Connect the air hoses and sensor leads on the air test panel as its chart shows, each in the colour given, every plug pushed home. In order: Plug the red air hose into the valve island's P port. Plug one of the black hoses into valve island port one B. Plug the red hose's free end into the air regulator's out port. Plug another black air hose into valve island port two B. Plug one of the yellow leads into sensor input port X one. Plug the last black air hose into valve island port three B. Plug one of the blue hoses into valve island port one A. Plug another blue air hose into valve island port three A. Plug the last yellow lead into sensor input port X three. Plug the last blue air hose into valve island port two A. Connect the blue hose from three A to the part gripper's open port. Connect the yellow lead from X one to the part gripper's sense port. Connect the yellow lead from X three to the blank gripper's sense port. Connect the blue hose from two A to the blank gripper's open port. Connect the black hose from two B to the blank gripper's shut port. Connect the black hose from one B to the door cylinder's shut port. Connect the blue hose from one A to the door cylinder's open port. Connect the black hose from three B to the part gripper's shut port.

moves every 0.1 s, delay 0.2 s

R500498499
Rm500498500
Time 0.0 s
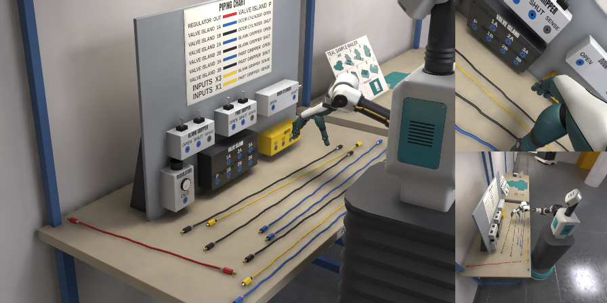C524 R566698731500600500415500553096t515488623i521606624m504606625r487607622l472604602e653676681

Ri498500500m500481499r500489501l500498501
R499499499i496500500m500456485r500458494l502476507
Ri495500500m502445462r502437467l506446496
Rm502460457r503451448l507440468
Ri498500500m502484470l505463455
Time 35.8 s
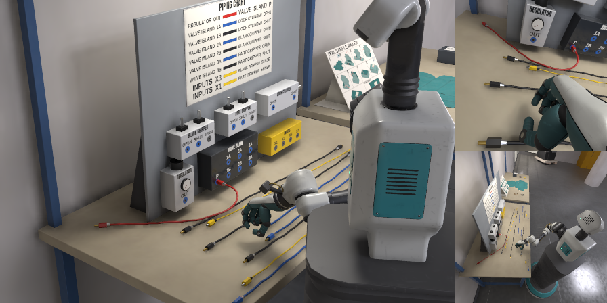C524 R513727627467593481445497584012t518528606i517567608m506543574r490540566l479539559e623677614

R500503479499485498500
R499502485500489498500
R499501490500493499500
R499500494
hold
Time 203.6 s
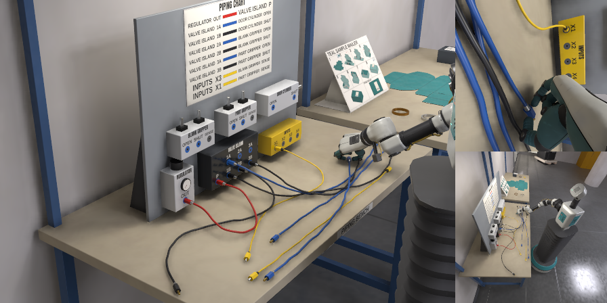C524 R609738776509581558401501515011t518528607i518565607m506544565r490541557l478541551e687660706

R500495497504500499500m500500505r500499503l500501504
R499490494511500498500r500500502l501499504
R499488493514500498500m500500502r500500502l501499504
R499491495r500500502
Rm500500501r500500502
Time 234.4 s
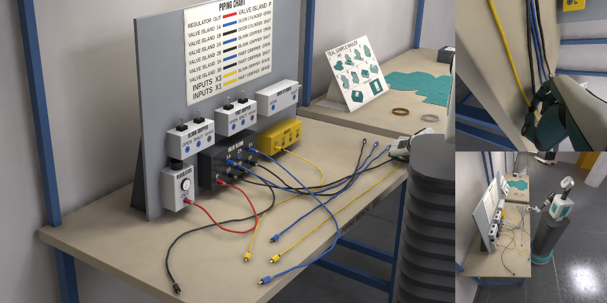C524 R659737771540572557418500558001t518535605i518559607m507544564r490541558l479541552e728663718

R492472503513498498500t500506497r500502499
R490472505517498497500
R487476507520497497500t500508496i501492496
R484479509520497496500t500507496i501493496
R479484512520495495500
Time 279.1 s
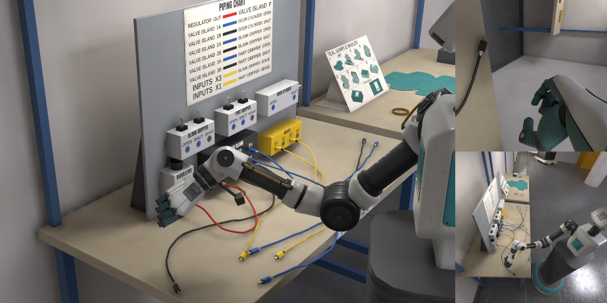C524 R453701601429564529466506406012t518527606i517566608m507544574r490540566l479539559e565682582

B509540506
B508535505
B506527503
B505520502
B503511501
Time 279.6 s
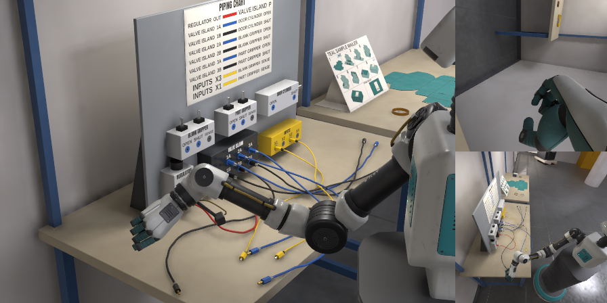C524 R442701576429564528468506405012t518527606i517566608m507544574r490540566l479539559e554682559

hold
hold
hold
hold
hold
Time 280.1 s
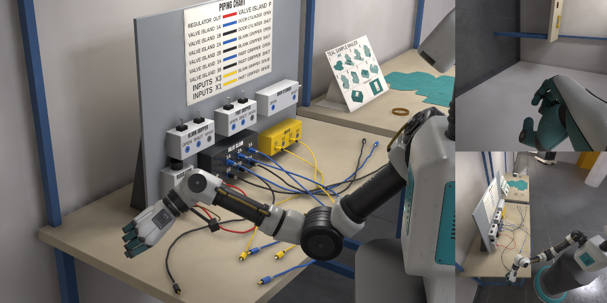C524 R439701570429564527469506405012t518527606i517566608m507544574r490540566l479539559e552682554

hold
hold
hold
hold
R503499499499502500500
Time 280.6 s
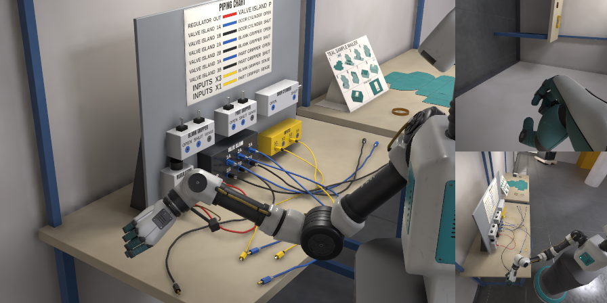C524 R439701570429564527469506405012t518527606i517566608m507544574r490540566l479539559e551682554

R506500500497504500500
R511501500495507500500
R516502503493509500500
R521505504490513499500
R524506505488515499500
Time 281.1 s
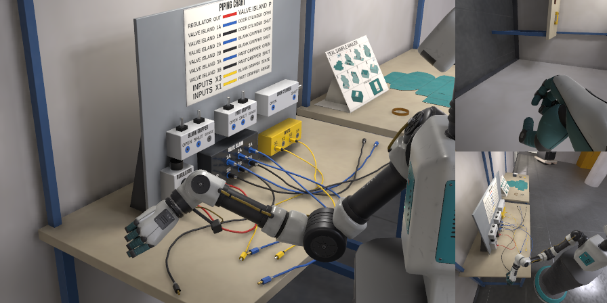C524 R441702571430565528464502407012t518527606i517566608m507544574r490540566l479539559e554683553

R526506505487517499500
R527506506487517499500
R527507506487517499500
R527508506487517499500
R527507505487518499500
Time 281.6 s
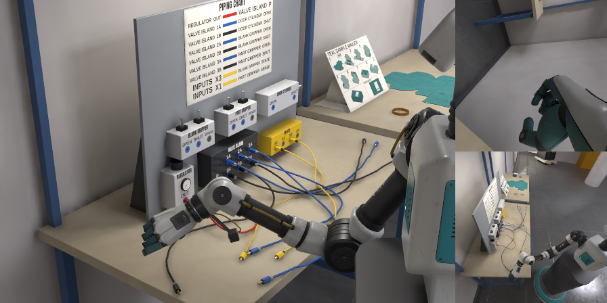C524 R452705574438572531443486419012t518527606i517566608m507544574r490540566l479539559e566691554

R528507505486518499500
R528507505486518499500
R527507506487517499500
R527507506487517498500
R527507506487517498500
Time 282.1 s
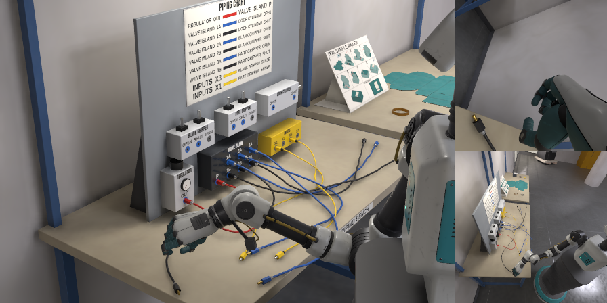C524 R466710577449581530423472443012t518527606i517566608m507544574r490540566l479539559e580696553

R527507505486518499500
R526507505487518499500
R527508505487518499500
R527507506487517499500
R527508506487517499500
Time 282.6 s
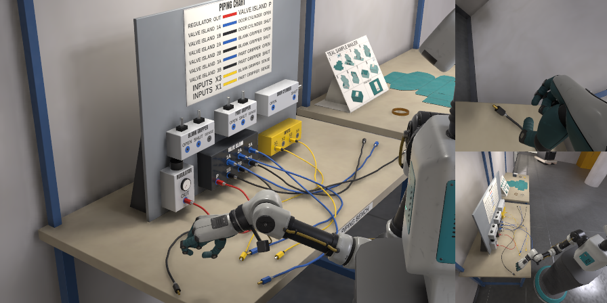C524 R479714580459588524410464475012t518527606i517566608m507544574r490540566l479539559e593698552

R526507506487517498500
R527508505486518498500
R527507505486517498500
R527508506487518499500
R526507506487517499500
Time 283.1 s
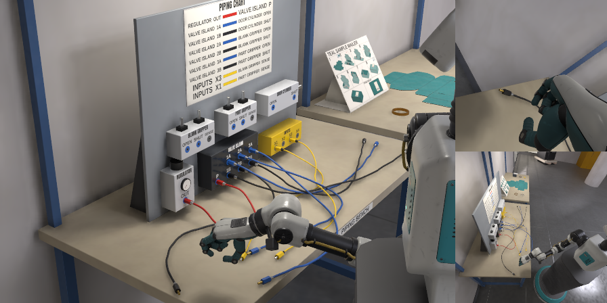C524 R492718583466593515407465509012t518527606i517566608m507544574r490540566l479539559e605699552

R526508506487517499500
R526507505487517498500
R526508506487518498500
R527508505486518498500
R527508506486518499500
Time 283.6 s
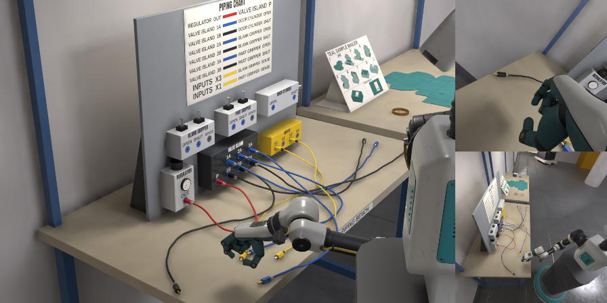C524 R505722586471596503414472542012t518527606i517566608m507544574r490540566l479539559e616697555

R527508506487517499500
R526507506487517499500
R524507505487516498500
R522506504488515498500
R518505503491513499500
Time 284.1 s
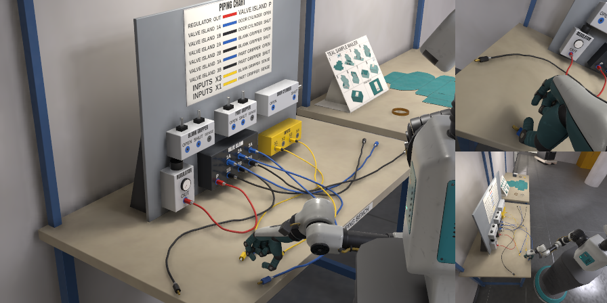C524 R518727588471595489430487570012t518527606i517566608m507544574r490540566l479539559e628692560

R513504502494509499500
R508502501496506499500
R504500500
R501499500499501500500
hold
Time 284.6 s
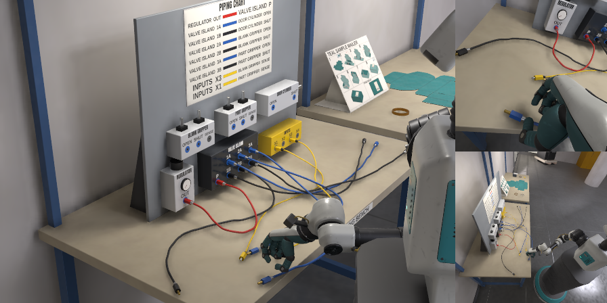C524 R526729590470594481444499583012t518527606i517566608m507544574r490540566l479539559e634688565

hold
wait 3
R498500499
R497500499
hold
hold
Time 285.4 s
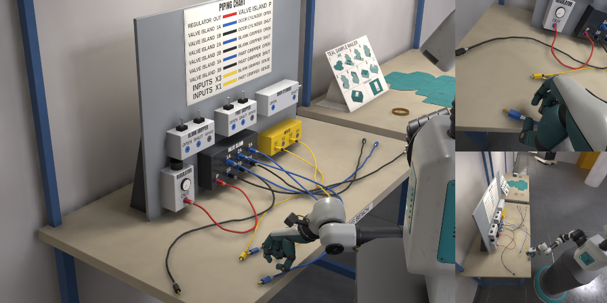C524 R527729590470593480445500583012t518527606i517566608m507544574r490540566l479539559e635688565

hold
R497503498
R494508496500499500500
R491515493
R489518492500498500500
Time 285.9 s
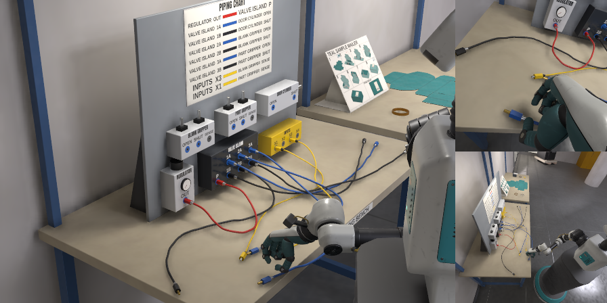C524 R526731590470593480445500583012t518527606i517566608m507544574r490540566l479539559e634688565

R491519493
R493516496
R496512497
R497508498
hold
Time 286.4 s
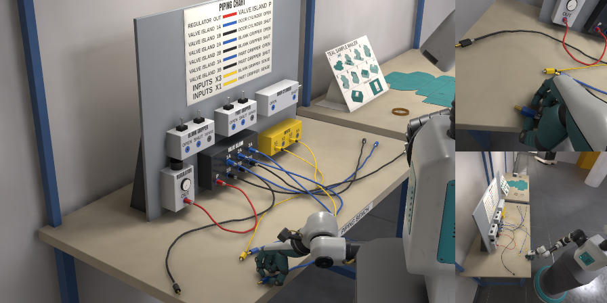C524 R522739587470593480443500582012t518527606i517566608m507544574r490540566l479539559e629693557

hold
Rt500505500i501495500
hold
hold
Rt499502501i500496501
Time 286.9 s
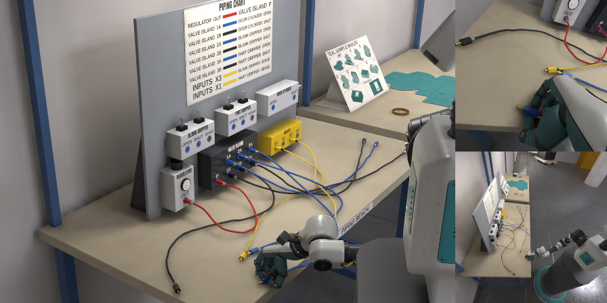C524 R522740587470593480443500582009t518530606i518564607m507544574r490540566l479539559e628694555

Ri500496501
Rt499501499i500497498
Rt501511493i502488492m500500498r500501498l500500498
Rt502520487i504481486m500500497r500500497l501500497
Rt503523487i505480487m500500497r500500497
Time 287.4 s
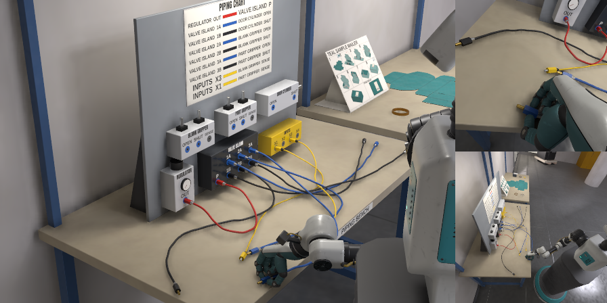C524 R522740587470593480443500582004t518532606i518559607m507543573r490540566l479539559e628694555

Ri504481489m500500497r500500497l501501497
Rt502518491i503484492m500500497r500500497
Rt502519489i504482489m500500497r500500497l500500498
Rt503522487i505480487m500500497r500500497l500500498
Rt503523486i505479486m500500497l500500498
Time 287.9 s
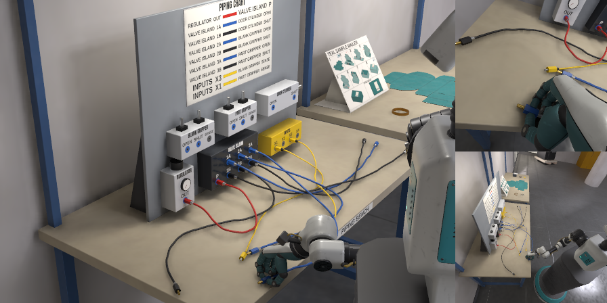C524 R522740587470593480443500582001t518535605i519558606m507544568r491540561l479540555e628694555

R499499499m500500497r499501498l500501498
R499496499t503523485l500501498
R499490500m500501498r500501498
R499482502500501500500t503519488i504482489r500501498
R499475506500504500500t502515492i503485492m500501498r500501498l500501498
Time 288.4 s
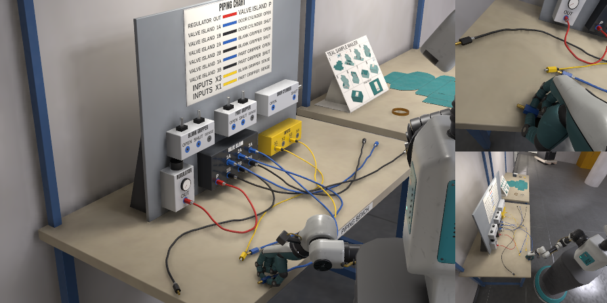C524 R522740587470593480443500582001t518535605i519558607m507544564r490541557l479541552e628694555

R499469513500508500500t501511494i502489494m500501498
R498465522500512499500t501510494i502490495r500501499
R497463533500516499500t501510494r500502500
R496465542500519499500
R495469549500521499500m500500501l500500501
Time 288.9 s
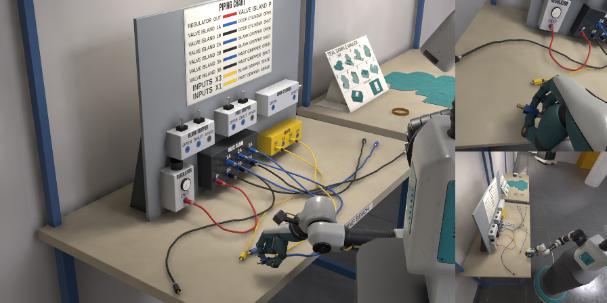C524 R522727594468593483453500588002t518534606i518558607m507545561r490542555l478542550e628692563

R495472552501522499500
R496473553501522499500t501513493i502488494
R497475549501520500500
R497478543500517500500
R497483533500513499500t502513493
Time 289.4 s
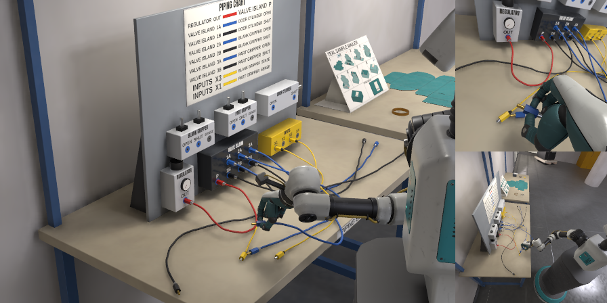C524 R520713618465594494486501599002t518534606i518558607m507545562r490544556l478542551e620682585

R498487523501510499500t502511494i502491495
R499492512501506499500
R499496505
hold
R500499499
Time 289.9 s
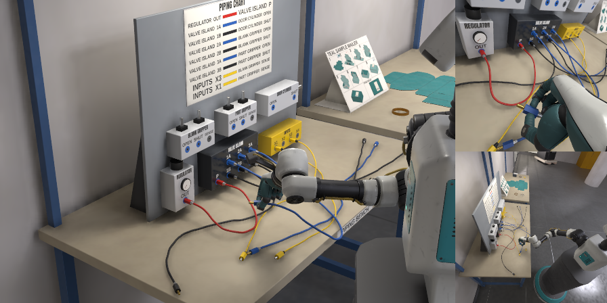C524 R519707631465594501503501600002t518534606i519558607m507545562r490544556l478542551e614676594

hold
hold
B503499497
B510495490
B520489479
B530483468
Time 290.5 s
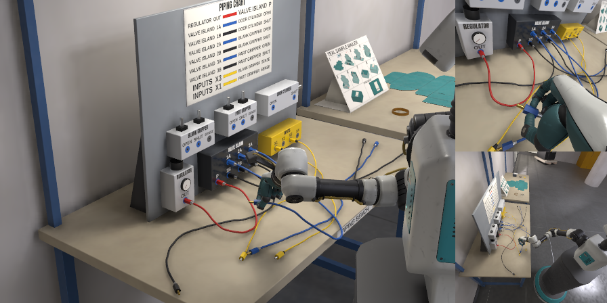C524 R519707632465594501504500600002t518534606i519558607m507545562r490544556l478542551e614676594

B539478459
B544475454
B546474452
B546474451
B542476455
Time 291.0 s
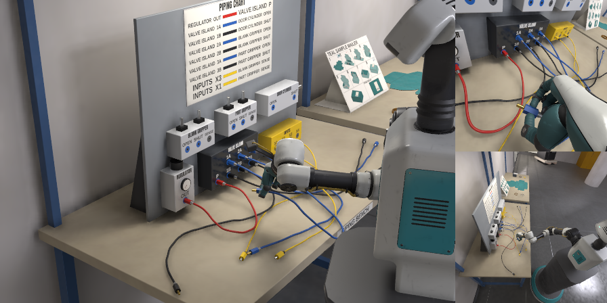C524 R522708652466594505515501599002t518534606i519558607m507545562r490544556l478542551e611676603

B536480462
B528485471
B517491482
hold
hold
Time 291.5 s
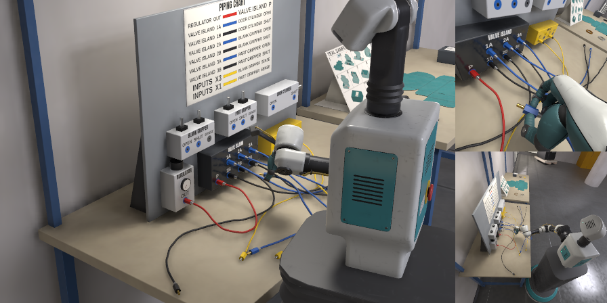C524 R528708676467594510530501596002t518534606i519558607m507545562r490544556l478542551e611676615

hold
Rt501511493i501491496
hold
hold
hold
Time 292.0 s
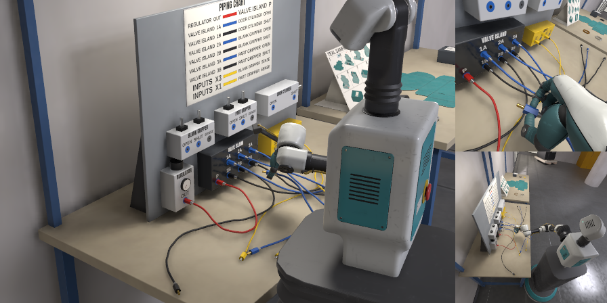C524 R530707677467594511531500595002t518534606i519558607m507545562r490544556l478542551e611676616

hold
hold
hold
R498495504500501500500
R496491510500503500500
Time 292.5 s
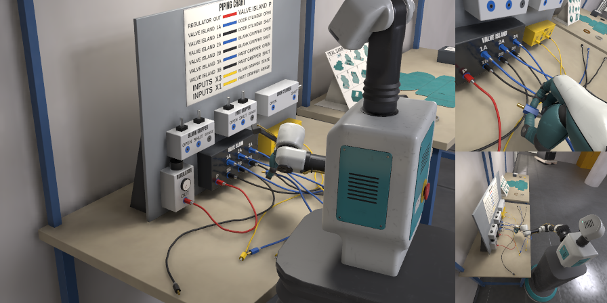C524 R530707678467594510531500595002t519534606i518558607m507545562r490544556l478542551e611676616

R494485519500506499500
R491479526500508499500
R489472535500511498500
R487468542500513498500
R485467545500514498500
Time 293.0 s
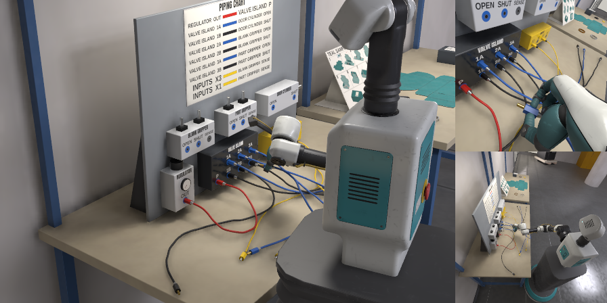C524 R528703684468594512537500593002t519534606i518558607m507545562r490544556l478542551e604677619

R484468544500514499500t501514492i502489495
R483473541500512499500t502516490i503486493
R483480535500509499500t502519488i503484491
R481489528501506499500t503521486i504482489
R480494523501504499500t503522485i505480488
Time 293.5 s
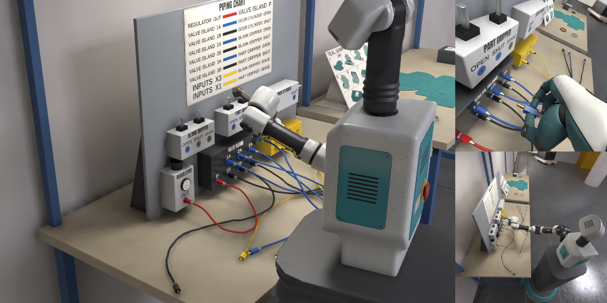C524 R521689705474595517556501583002t519535605i518558607m507545562r490544556l478542551e575674625

R481499517t503523484i504479486
R484501512t503525483i505477486
R489502507
R493500504t502523484i504479486
R497499501t502519487i504482489m500500499r499500499l500500499
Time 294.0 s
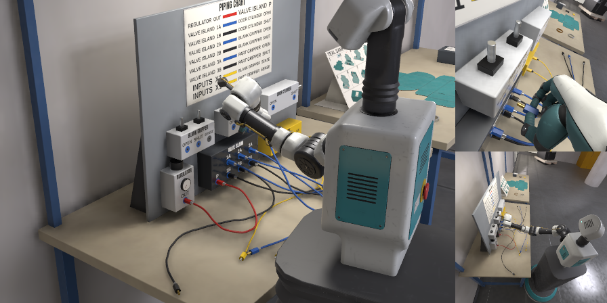C524 R512687716476595518561500579001t519535605i519558607m507545562r490544556l478542551e556666626

Rt501515491i503486493m500500498r499501498l500501499
Rt501512493i502489495m500500499r500500499
Rl501500500
Rm500500501r500500501l501499501
hold
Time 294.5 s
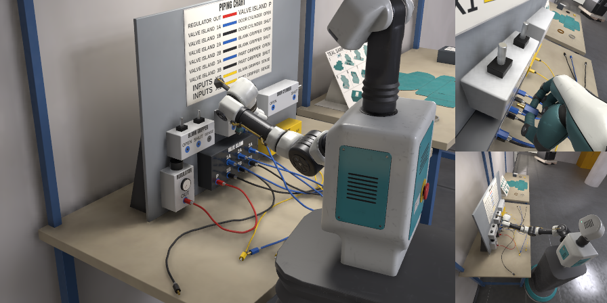C524 R510688718476595519561500579001t519535606i518558608m507545561r490544554l477543550e553664626

hold
R502497498
hold
hold
hold
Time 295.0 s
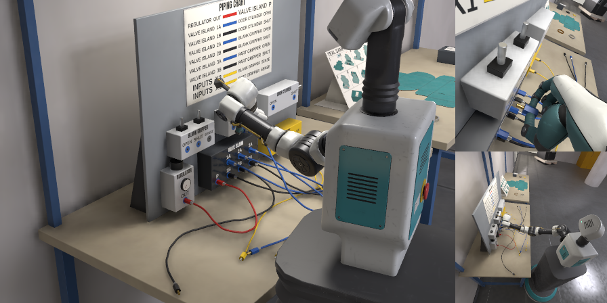C524 R510688718476595519561500579002t519535606i519558609m507546562r490544556l478542550e553665625

R498497501498501498500
R496497504497502497500
R493496504497502497500
R493497504
R493497503t501512494i501488493m500500501r500499500
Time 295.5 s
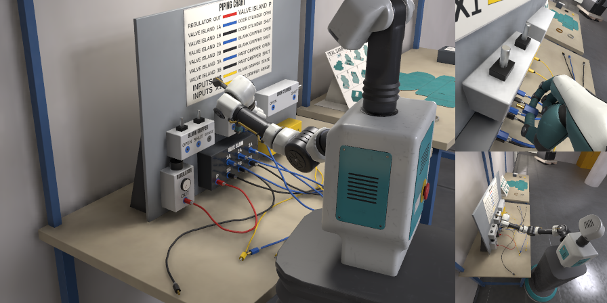C524 R510687719478596517562500578002t519535605i519558609m507546562r490544556l478542550e550662626

R495498503
hold
Rt503514493i503487493
R499498499t503516491i503485491
Rt503519489i504483489
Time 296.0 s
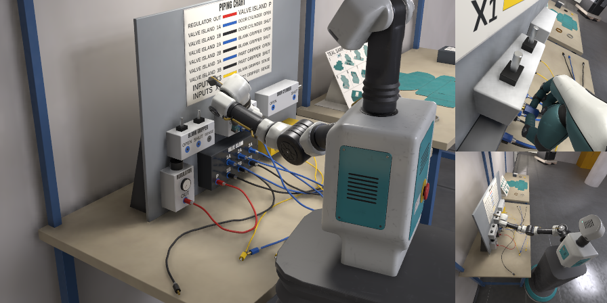C524 R507687721480597516563500578002t517535606i518558608m507546563r490543556l478542550e545657626

Rt504521487i505481487
R498497499500501500500t504524484i505478484
R496497500500503500500t505525483i506477483
R493497501500504500500
R492497501
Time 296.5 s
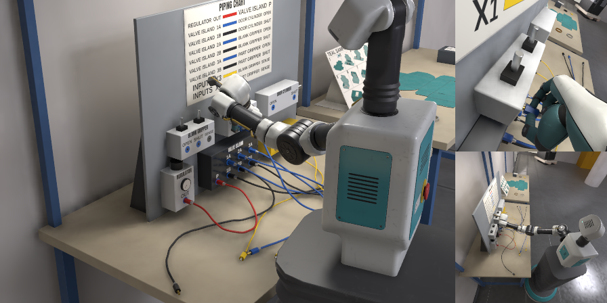C524 R507687721480597516563500578001t517535605i518557608m507546563r490543556l478542550e545657626

R491498501501502500500
R490497501501502501500
R490497501
R490497502500501501500
R490497501
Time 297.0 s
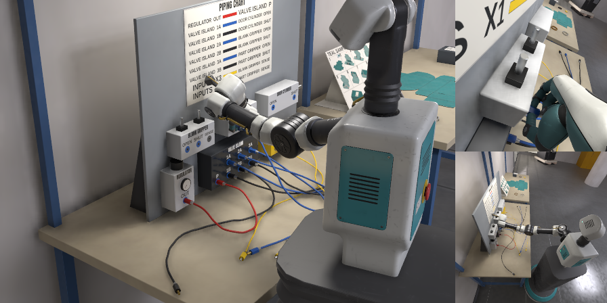C524 R505687722481597517567500574001t517536605i518558608m507546563r490543556l478542550e540652626

R489497500500501500500t505523485
hold
hold
hold
R494497497
